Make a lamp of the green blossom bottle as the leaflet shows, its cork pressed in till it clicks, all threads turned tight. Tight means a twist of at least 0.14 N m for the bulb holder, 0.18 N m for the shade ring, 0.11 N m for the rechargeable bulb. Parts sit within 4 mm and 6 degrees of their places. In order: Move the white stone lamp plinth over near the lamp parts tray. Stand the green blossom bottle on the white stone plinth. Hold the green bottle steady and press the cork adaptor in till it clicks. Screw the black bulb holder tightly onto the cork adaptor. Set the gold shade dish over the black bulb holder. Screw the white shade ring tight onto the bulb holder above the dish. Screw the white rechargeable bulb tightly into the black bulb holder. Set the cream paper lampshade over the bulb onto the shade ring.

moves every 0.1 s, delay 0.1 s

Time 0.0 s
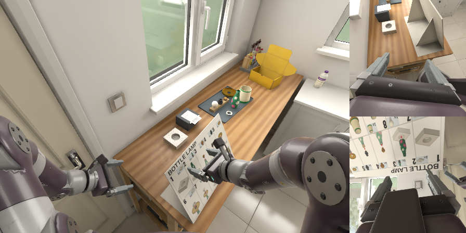C543 R522635339451563560428511431094e549538271 L454650329557567547549518415094e435546283 E500543

hold
R500497499 L500497500
R500490499e500491500 L500490500e500491500
R500482500e500482500 L501482499e500482500
R501476500e500478498 L501476499e501477498
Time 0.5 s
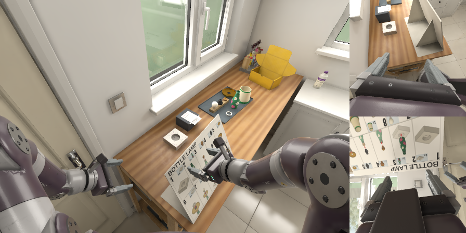C543 R522635339451563560428511431094e549539270 L454649330557567547549518415094e436547283 E500543

R501475499e500477496 L501474499e502477497
R501475499e500477498 L500475499e501477498
R500477499e500478500 L500478499e500478500
R500482500e500480505 L500482500e497481504
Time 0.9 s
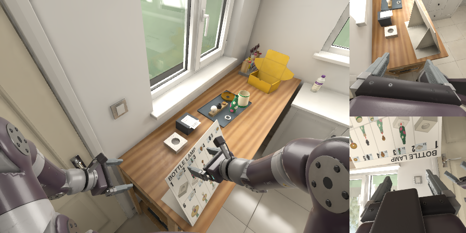C543 R522634339451563560428511431094e548537269 L454648329557567547549518415094e436545282 E500543

R500490500e501487508 L500490500e496488505
Le498496503
hold
hold
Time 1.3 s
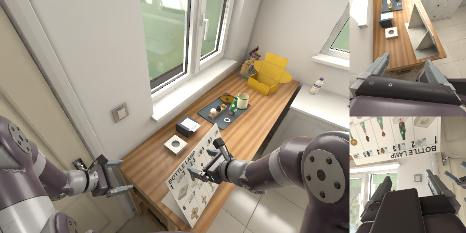C543 R522635339451563560428511431094e549538271 L454650329557567547549518415094e435546283 E500543

L501498499
hold
B500497500
B498490500
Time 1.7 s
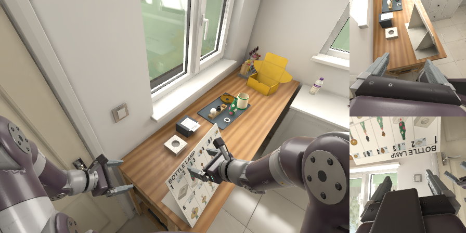C543 R522635339451563560428511431094e549538271 L455650329557567547549518415094e436546283 E500543

B496480500
B495469500
B494460500
B492452501
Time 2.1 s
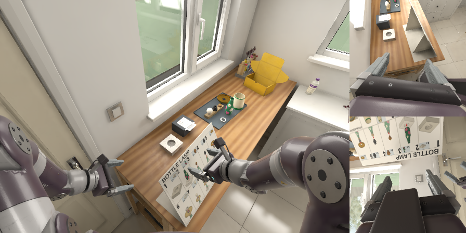C543 R523635339452563560428511431094e551538271 L456650329557567547549518415094e438546283 E500543

B491445501
B490440500
B489437500
B489435500
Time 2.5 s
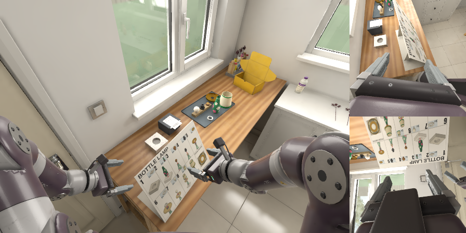C543 R522635339451563560428511431094e545538271 L455650329557567547549518415094e432546283 E500543

B489435501
B489436501
B490439500
B491444500
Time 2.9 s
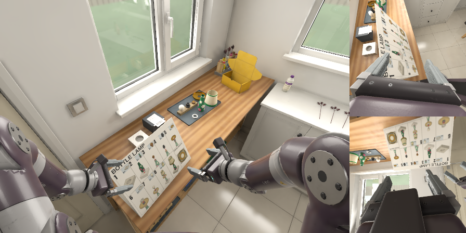C543 R522635339451563560428511431094e548538271 L454649330557567547549518415094e434546283 E500543

B492450500
B493457500
B494466500
B496476500
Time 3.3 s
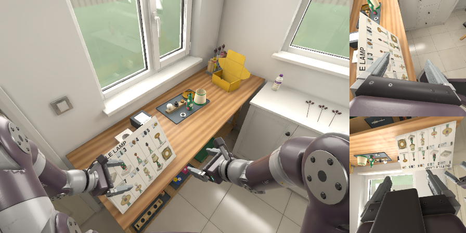C543 R521635339451563560428511431094e547538271 L454649329557567547549518415094e434546283 E500543

B498487500
B500495500
B505498499
B512497496
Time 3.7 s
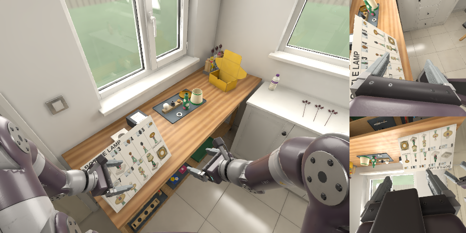C543 R522635339451563560429511431094e549538272 L454649330557567548549518415094e435546284 E500543

B519494493
B526491490
B533488487
B540486485
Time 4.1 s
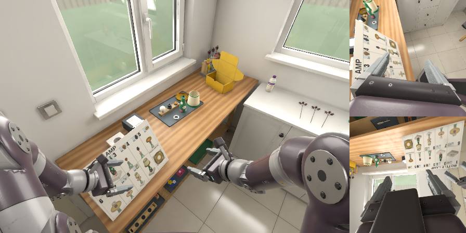C543 R522635339451563561428511431094e549538272 L455649330557567547549518415094e436546284 E500543

B545484483
B550483482
B554481480
B558479478
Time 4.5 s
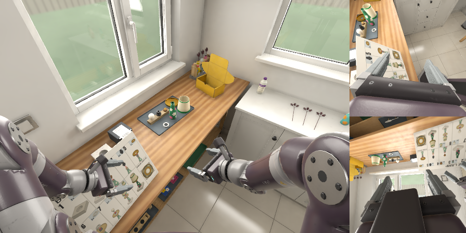C543 R522635339451563560428511431094e549538271 L455649330557567547549518415094e436546284 E500543

B561478477
B564477476
B565476475
B566476475
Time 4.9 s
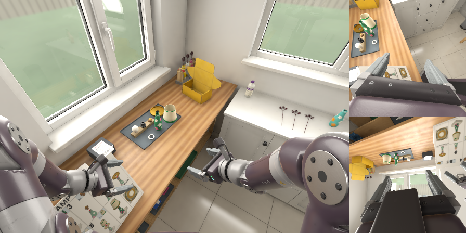C543 R522635339451563560428511431094e547538267 L454650329557567547549518415094e434546278 E500543

B566476475
B566476475
B565477476
B562478477
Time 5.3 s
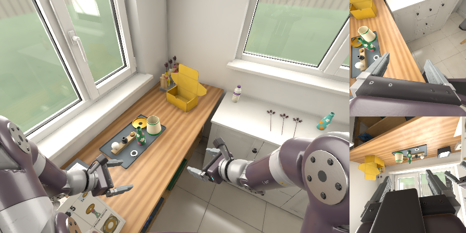C543 R522635339451563560428511431094e547538267 L454650329557567547549518415094e434546279 E500543

B559479478
B556480479
B552481480
B546483482
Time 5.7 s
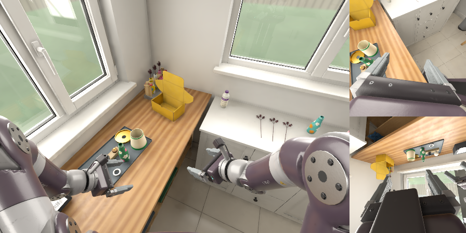C543 R522635338451563560428511431094e548538268 L454650329557567547549518415094e434546279 E500543

B541485485
R500499497 B535488487
B529490489
B522492492
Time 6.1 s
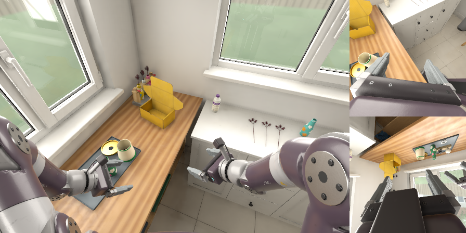C543 R522635338451563560428511431094e548538270 L454650329557567547549518415094e435546282 E500543

B515495494
B508498497
hold
hold
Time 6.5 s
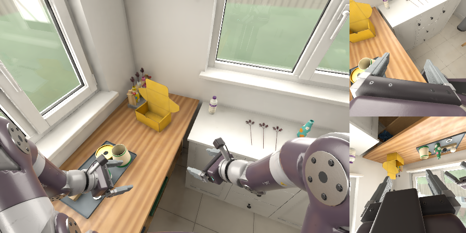C543 R522635338451563560428511431094e548538270 L454650329557567547549518415094e435546282 E500543

hold
hold
hold
E502501
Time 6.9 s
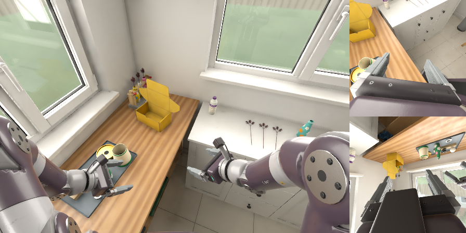C543 R522635339451563560428511431094e549538271 L454650329557567547549518415094e435546283 E500543

E517504
E546512
E580520
E609528
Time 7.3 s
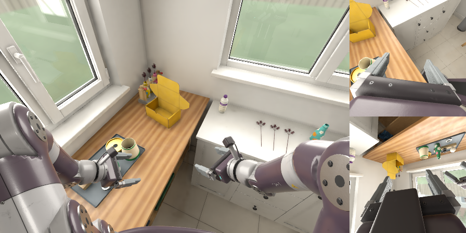C547 R545634332466563570415511448094e556537260 L477648338566567534529518406094e449545297 E513547

E625532
E627532
E612528
E584521
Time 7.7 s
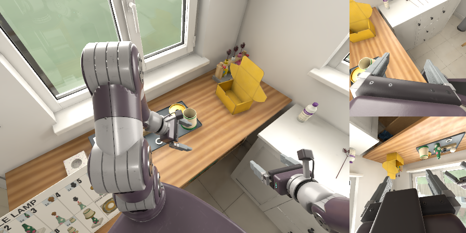C553 R587632302501563578401511493094e564535233 L529646338574567500483518403094e484543315 E540554

hold
hold
hold
hold
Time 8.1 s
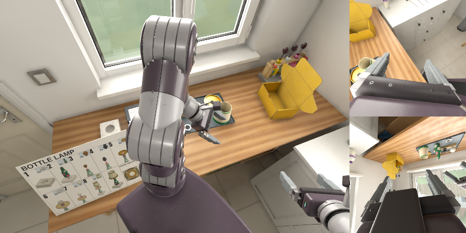C556 R597631287514563576401511510094e563534223 L546645333573567487467518407094e498542317 E550556

hold
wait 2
R493512495494494499500
R486526490488487497500
R482537484483481494500
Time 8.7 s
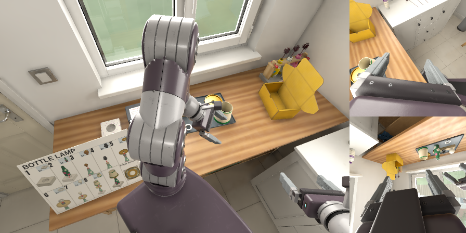C556 R594637286509569571401514499094e565535225 L546645333573567487467518407094e499542317 E550556

R481545478479475492500
R484547472476471490500
R490546468475469488500
R498543467476467485500
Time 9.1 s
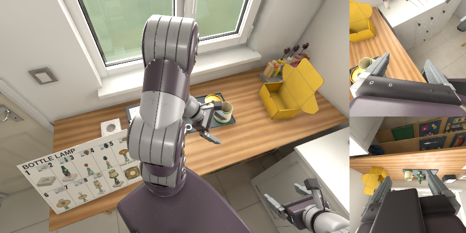C556 R588655276498587549411520459094e573540234 L546645333573567487467518407094e498542317 E550556

R507540469478464482500
R516535475480461480500
R523531482481460478500
R529526494485458476500
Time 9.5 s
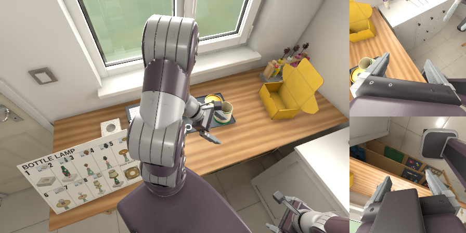C556 R592673264505598519455519413094e575551239 L546645333573567487467518407094e498542317 E550556

R531521507489457476500
R528516520493459477500
R523512530497460479500
R515510539501460481500
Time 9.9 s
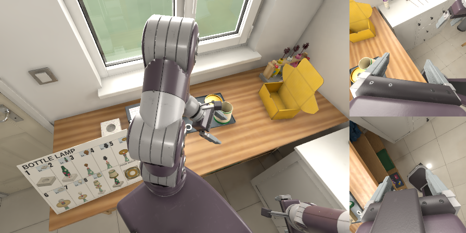C556 R606683271532593517529508405094e571566239 L546645333573567487467518407094e499542317 E550556

R507509546503460483500
R496507552506461485500
R486506555509461487500e506516521
R475505554511461490500e509514527
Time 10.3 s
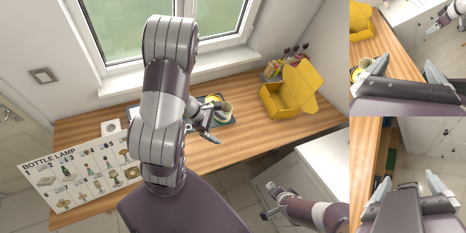C556 R606687290536584540574500433094e572575246 L546646333573567487467518407094e498542317 E550556

R465504551512462493500e511513531 Le500500501
R457503546513464496500e507515526
R451502541514465498500e505518520
R446499534515466500500e501519515 Le500501499
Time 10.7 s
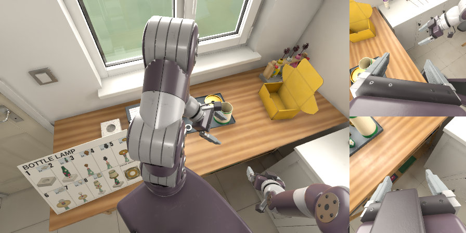C556 R587689313510570570599497489094e574581257 L546645333573567487467518407094e498542317 E550556

R442497526515467502500
R442496518514469504500
R445495511512472506500
R456495505510478506500
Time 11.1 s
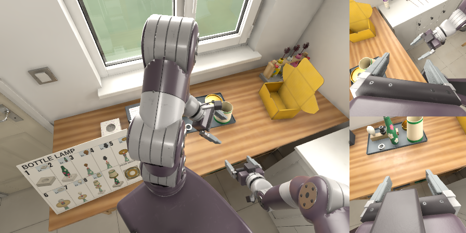C556 R565689322477557579596498529094e573589263 L546645333573567487467518407094e498542317 E550556

R469495501507484505500
R481496499505489503500
R489497499503494502500
R494498499501497502500
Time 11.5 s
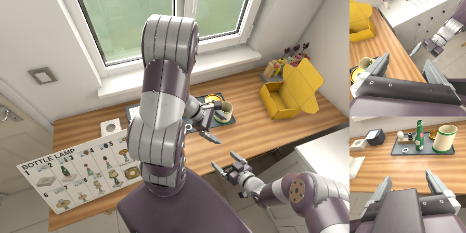C556 R553687322457548576587499549094e573592265 L546645333573567487467518407094e498542317 E550556

hold
hold
hold
R500499499501500500500
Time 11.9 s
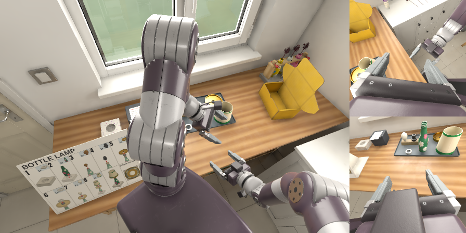C556 R552687322455547576586500551094e573592265 L546645333573567487467518407094e498542317 E550556

hold
hold
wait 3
R500498498
hold
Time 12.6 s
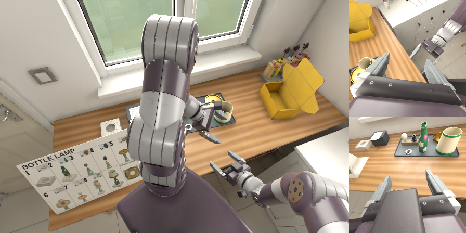C556 R552687322455547576586500551094e573592265 L546645333573567487467518407094e498542317 E550556

hold
hold
L499500501500499500500
L495504508498496502500
L489510519495492505500
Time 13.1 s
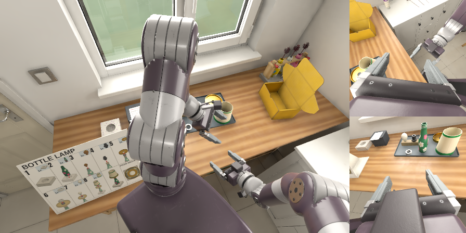C556 R552687322455547576586500551094e573592265 L545646335572568488469516406094e498542318 E550556

L481516532493487507500
L472523544490481509500
L460529553488475511500
L447535558488469513500
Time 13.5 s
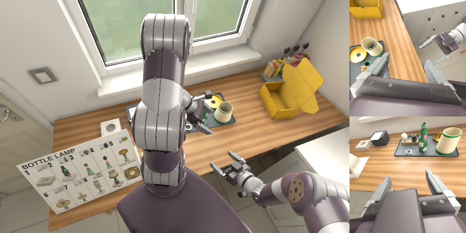C556 R552687322455547576586500551094e573592265 L530658356564577498501496400094e494548331 E550556

L433541560487464514500
L419544558487459514500
L406546553489456514500
L396546543490454514500
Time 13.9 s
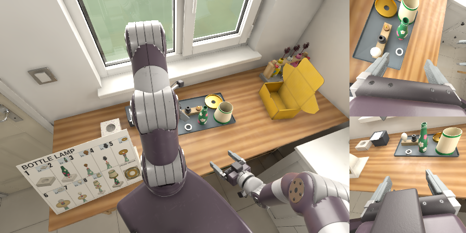C556 R552687322455547576586500551094e573592264 L500675378547587512552483416094e478561345 E550556

L391545531492452513500
L390542519495452512500
L393538507497454511500
L400532497499457510500
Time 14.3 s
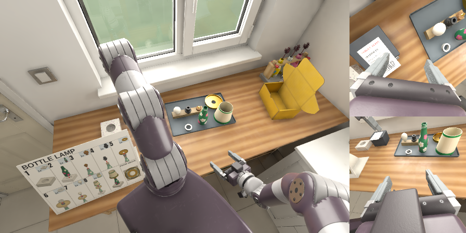C556 R552687322455547576586500551094e574592264 L454695388519595525595488472094e456576348 E550556

L412526490501461509500
L426520485502467508500
L441515484502474507500
L454512486501481506500
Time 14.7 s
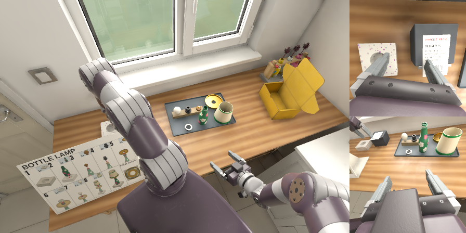C556 R552687322455547576586500551094e573592265 L422703383498595531598495520094e442586343 E550556

L468513493500488506500
L499501503500500499500
hold
hold
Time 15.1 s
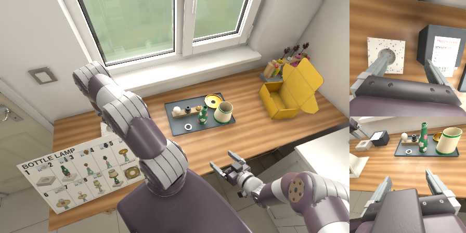C556 R552687322455547576586500551094e574592264 L422703381501595531597491522094e441586341 E550556

hold
hold
L495494500502498504461
L492490498503496505500
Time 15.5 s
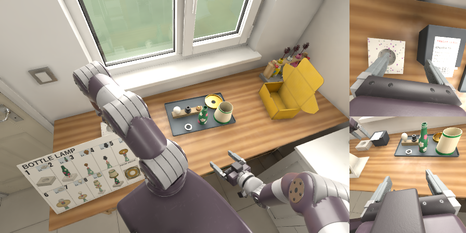C556 R552687322455547576586500551094e574592264 L421702381497594533597495524076e442585341 E550556

L493492492504496505500
L495496487504497505500
L496499486504497504500
L497503487504496504500
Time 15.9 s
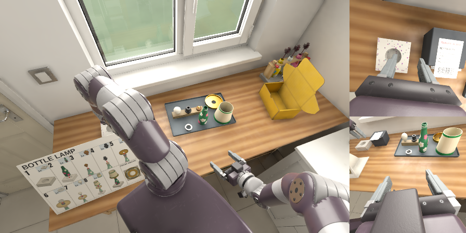C556 R552687322455547576586500551094e574592265 L418701377489592538596499529055e445586334 E550556

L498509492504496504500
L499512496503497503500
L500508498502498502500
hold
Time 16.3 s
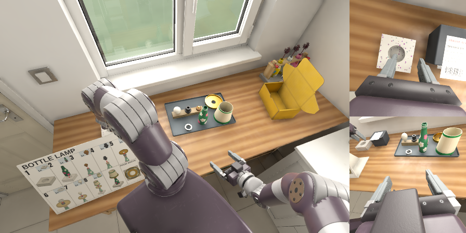C556 R552687322455547576586500551094e574592264 L417705375484590541595502533055e450592329 E550556

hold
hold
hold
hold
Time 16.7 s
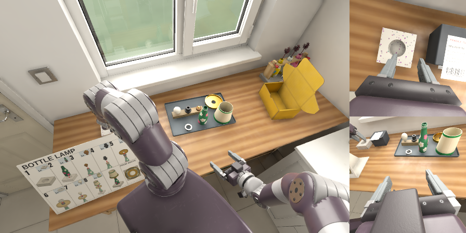C556 R552687322455547576586500551094e574592265 L417705376484590541595502533055e450592329 E550556

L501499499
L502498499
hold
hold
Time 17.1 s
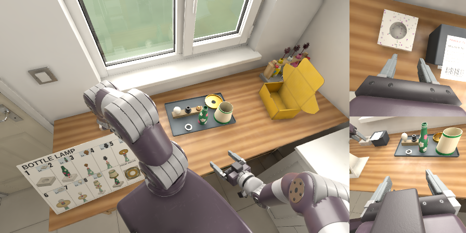C556 R552687322455547576586500551094e574592265 L418705376484590541595502533055e450592329 E550556

hold
L496500509500501500500
L491500520501502500500
L489499526501502500500
L489499527501502500500
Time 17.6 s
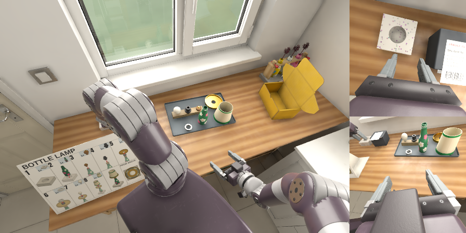C556 R552687322455547576586500551094e574592265 L415705381485589542595502531055e447593334 E550556

L491499521
L494498514501501500500
L496497509
L498498505
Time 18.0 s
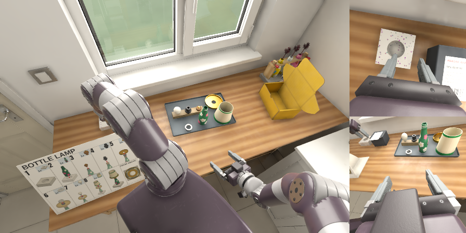C556 R552687322455547576586500551094e574592264 L411705390486589543596501529055e444594339 E550556

L499499502
hold
hold
hold
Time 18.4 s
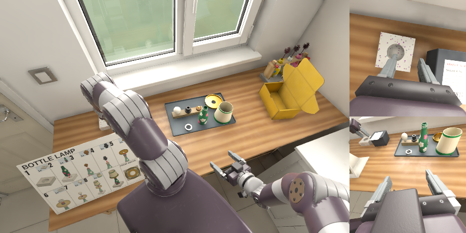C556 R552687322455547576586500551094e574592264 L411705391486589543596501529055e444594339 E550556

hold
L499507503
L498515507501501500500
L497519509
L497519509
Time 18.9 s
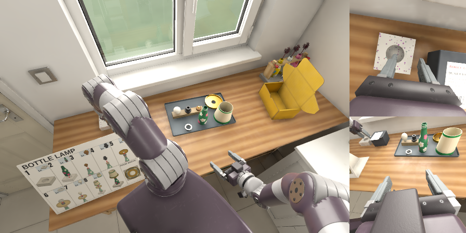C556 R552687322455547576586500551094e574592265 L410710394486589544596501528055e442601342 E550556

L498516507
L499510504
L500504502
hold
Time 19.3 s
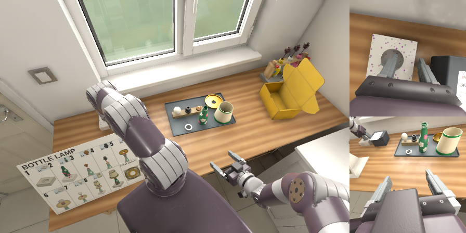C556 R552687322455547576586500551094e574592264 L409716396486589544596501528055e442606343 E550556

L500499499
L500499499500500500462
hold
hold
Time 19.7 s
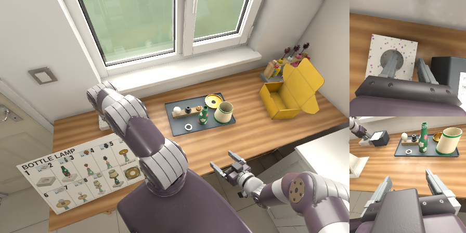C556 R552687322455547576586500551094e574592264 L409716397486589544596501528034e442606343 E550556

hold
hold
hold
L501485499
L501469499
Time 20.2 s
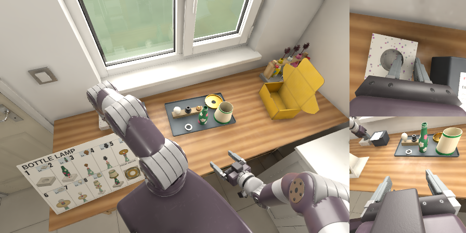C556 R552687322455547576586500551094e574592264 L410715396487589543596500528033e442605343 E550556

L501450499501501501500
L507441496501503501500
L515437494501505501500
L523439490500506501500
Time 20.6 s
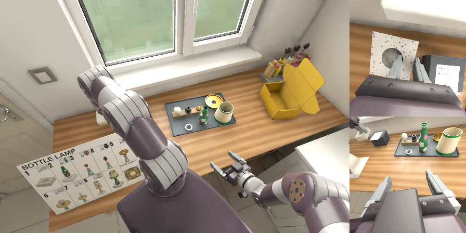C556 R552687322455547576586500551094e575592264 L415690394490589545597500524031e445583340 E550556

L532444487500508501500
L540451484500509501500
L546459481500510501500
L551465479501512501500
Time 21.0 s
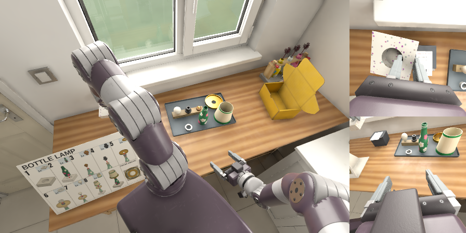C556 R552687322455547576586500551094e574592264 L433671386495589545599500510031e456562332 E550556

L555472477501514501500
L557478476500515500500
L557484476500517500500
L558490476501518500500
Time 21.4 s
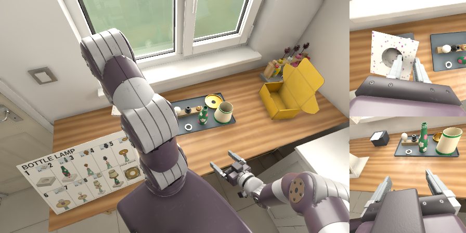C556 R552687322455547576586500551094e574592264 L454664378504589545600500490031e469552323 E550556

L559496475501519501500
L559499473501520501500
L558505474501522500500e519501493
L556512475501523500500e514505505
